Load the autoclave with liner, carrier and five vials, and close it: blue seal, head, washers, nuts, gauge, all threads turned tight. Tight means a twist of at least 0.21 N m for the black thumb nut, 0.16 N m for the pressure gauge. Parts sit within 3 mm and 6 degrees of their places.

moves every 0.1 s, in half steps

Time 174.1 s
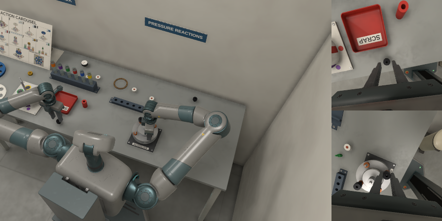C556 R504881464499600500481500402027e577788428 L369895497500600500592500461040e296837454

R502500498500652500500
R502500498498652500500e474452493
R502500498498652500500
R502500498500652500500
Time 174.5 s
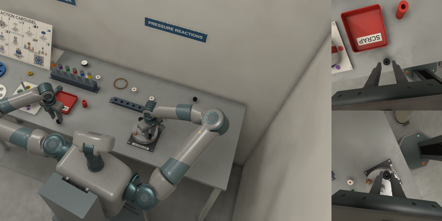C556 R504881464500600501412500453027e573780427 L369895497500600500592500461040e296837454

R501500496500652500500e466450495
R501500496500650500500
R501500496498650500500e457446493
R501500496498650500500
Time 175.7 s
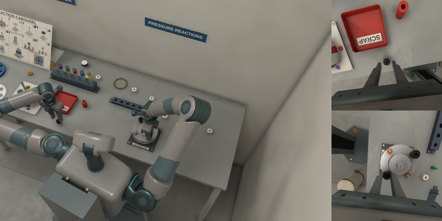C556 R504881464501600500539499592027e547753423 L369895497500600500592500461040e296837454

hold
hold
hold
R500500498500450500510
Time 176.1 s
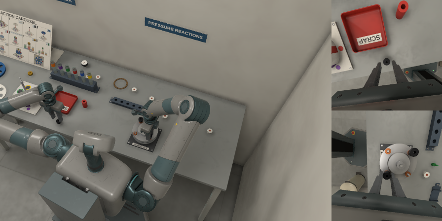C556 R504881464501600500541500591027e546753423 L369895497500600500592500460040e296837454

R500500498500402500509
R500500498500362500500
R502498498500352500500
R502498498500350500500e566558510
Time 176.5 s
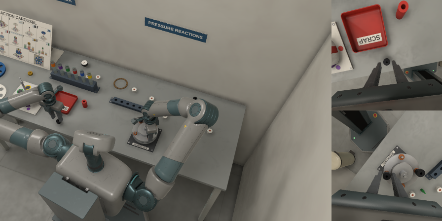C556 R504881464501600500468500595036e556760424 L369895497500600500592500461040e296837454

R502498498500350500500
R500498498502348500500
R500498498502348502500e549556508
R500498498502350502500
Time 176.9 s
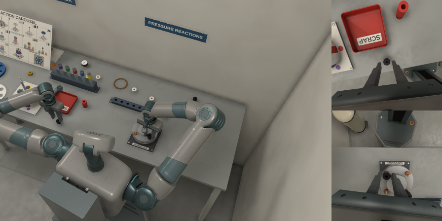C556 R504881464500600501407500536036e566770425 L369895497500600500592500461040e296837454

R502498498500350500500
R502500498500350500500e535554511
R502500498500348500500
R500500498500348500500
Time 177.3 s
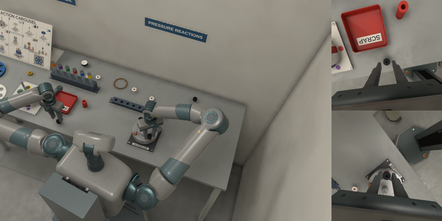C556 R504881464500600500413500451036e572778427 L369895497500600500592500461040e296837454

R502498498502348500500e526548508
R502498498502350500500
R502498498502350500500e520542508
R500500498500350500500
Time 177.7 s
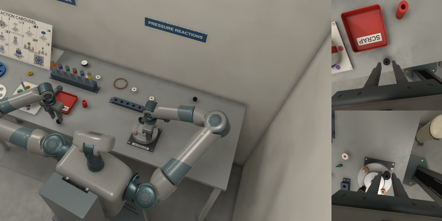C556 R504881464499600500481500402036e576786428 L369895497500600500592500461040e296837454

R500500498500348500500e514540509
R502500498500348500500
R501498496500348500500
R501498496500350500500e510536510
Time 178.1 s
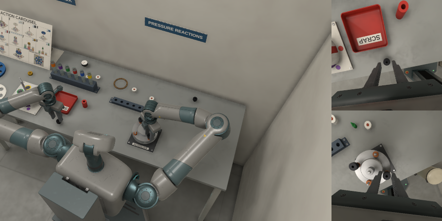C556 R504881464499600499564500423036e579793429 L369895497500600500592500461040e296837454

R502498498500350500500
R502500498502350500500e506530509
R502500498502348500500
R502500498502348500500
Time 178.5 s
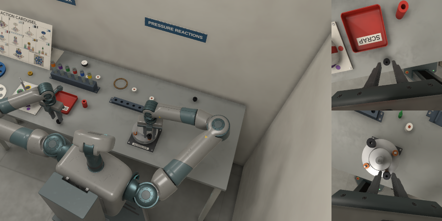C556 R504881464500600499600500500036e581799430 L369895497500600500592500461040e296837454

R502498498502348500500e504530507
R500498498500348500500
R500498498500364498500
R500500498500446498500e499510506
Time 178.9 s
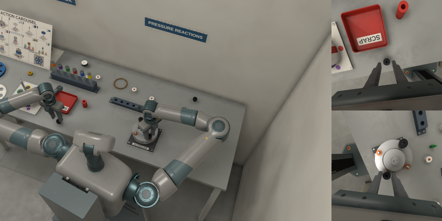C556 R504881464501600499568500574036e581804432 L369895497500600500592500461040e296837454

R502500498500540500474
R502498498500614500500e497474495
R501498496500642500500
R502498498500650500500e492466493
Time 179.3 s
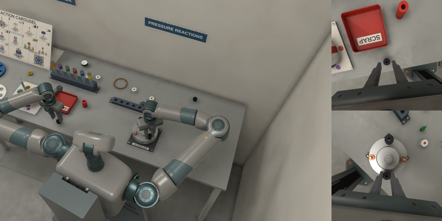C556 R504881464500600499594500535027e581802431 L369895497500600500592500461040e296837454

R502498498500652500500
R502498498500652500500e492466492
R502498498500652500500
R502498498500652500500e490464492
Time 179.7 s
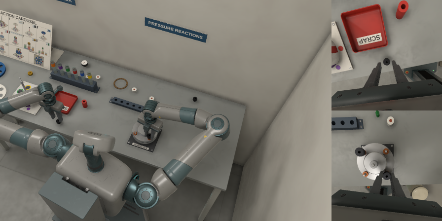C556 R504881464500600499581500441027e580797430 L369895497500600500592500461040e296837454

R502498498500652500500
R500498498500652500500e485460495
R500498498500652500500
R500498498500650500500e484458493
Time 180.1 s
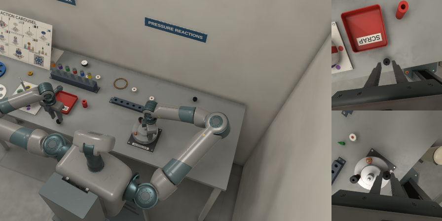C556 R504881464499600500506500400027e578790429 L369895497500600500592500461040e296837454

R500498498500650502500
R500498498500650502500e480456492
R500498498500652502500
R500498498500652500500e474452493
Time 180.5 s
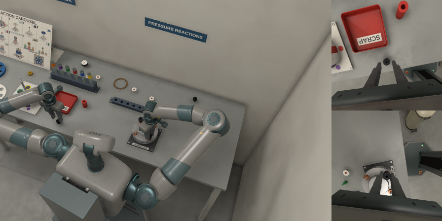C556 R504881464500600501428500431027e575783427 L369895497500600500592500461040e296837454

R502498498498652500500
R502498498498652500500e468450493
R502498498500652500500
R502498498500652500500
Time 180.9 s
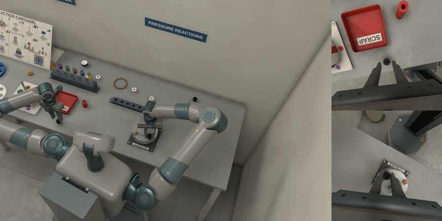C556 R504881464500600500401500512027e570775426 L369895497500600500592500461040e296837454

R502498498500650500500e458446495
R502498498500650500500
R502498498500652500500
R502498498500652500500
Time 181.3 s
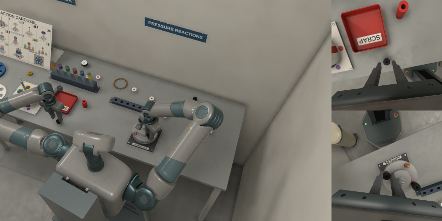C556 R504881464500600500446500584027e563766425 L369895497500600500592500461040e296836454

R502498498500652500500e433442492
R502498498500650498500
R502498498500642498500
R502498498500602498500
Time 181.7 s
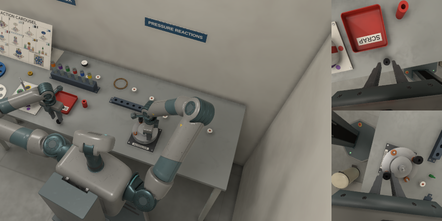C556 R504881464501600500527500596027e551756423 L369895497500600500592500461040e296837454

R502498498500556500500
R502498498500520500500
hold
hold
hold
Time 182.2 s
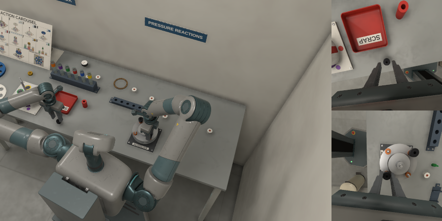C556 R504881464501600500542500591027e547754423 L369895497500600500592500461040e296837455

R502498498500450500510
R502498498500400500500
R502498498500360500500
R502500498500350500500
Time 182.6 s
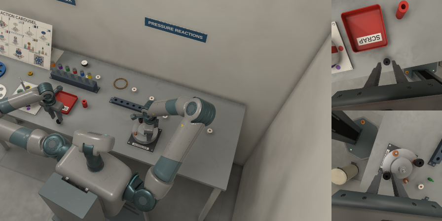C556 R504881464501600500499500600037e554759424 L369895497500600500592500461040e296837455

R502498498502346500500
R500498498502346500500e557560510
R500498498502346500500
R500500498500346500500e545556510
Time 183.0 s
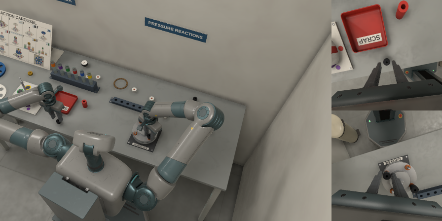C556 R504881464501600501429500570037e565769425 L369895497500600500592500461040e296837454

R502500498500346500500
R502500498500346500500e539552508
R502498498502348500500
R500498498500350500500
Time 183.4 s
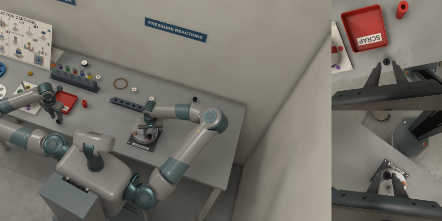C556 R504881464500600501402500478037e571778427 L369895497500600500592500461040e296837454

R500498498500350500500e526548508
R500500498500352500500
R502500498500352500500e520542508
R502498498500352502500
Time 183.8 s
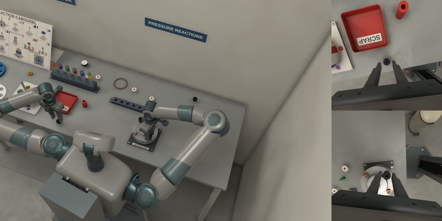C556 R504881464500600500454500411037e576786428 L369895497500600500592500461040e296837454

R502498498500352500500e516540509
R501500496500354500500
R499500496502354500500e510534510
R499500496500352500500
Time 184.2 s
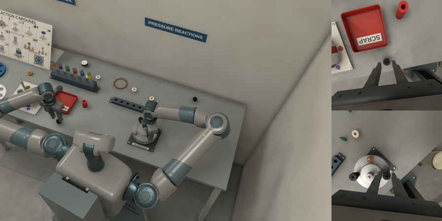C556 R504881464499600499536500407037e579792429 L369895497500600500592500461040e296837454

R502498498500352500500e510532508
R502498498500352500500
R502498498502354500500
R502498498502352500500e504532509
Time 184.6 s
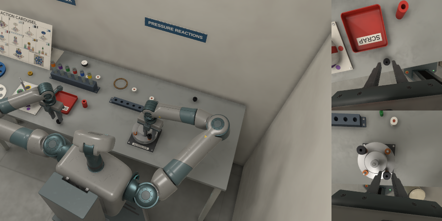C556 R504881464500600499594500466037e580798430 L369895497500600500592500461040e296837454

R502500498502352500500
R502498498500352500500e504526507
R502500498500382500500
R502498498500466500500
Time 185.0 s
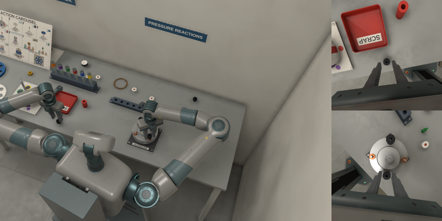C556 R504881464500600499588500547037e581803431 L369895497500600500592500461040e296837454

R500500498500556500473e498488498
R499500496500618500500
R499498496500640500500
R502498498500646500500e492468493
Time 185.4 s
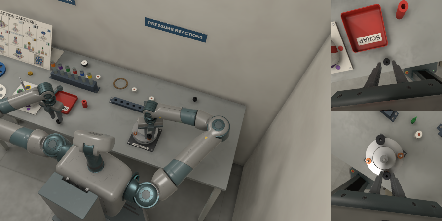C556 R504881464500600499600500503027e581801431 L369895497500600500592500461040e296837454

R502498498500648500500
R502498498500648500500e489464494
R502498498498648500500
R502498498498648500500e489464494
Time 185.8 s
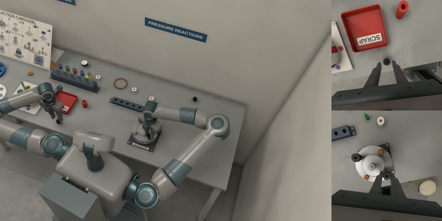C556 R504881464499600500568500427027e580795430 L369895497500600500592500461040e296837454

R502498498498648500500
R502498498500648500500e484460493
R502498498500648500500
R502498498500648500500e480458494
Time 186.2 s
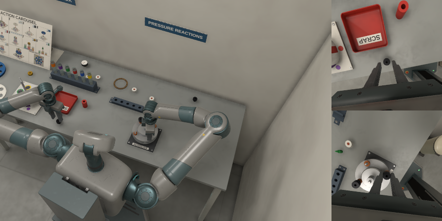C556 R504881464499600500489500401027e577789428 L369895497500600500592500461040e296837454

R502498498498648500500
R502498498498648500500e476454495
R502498498498648500500
R502498498500648500500
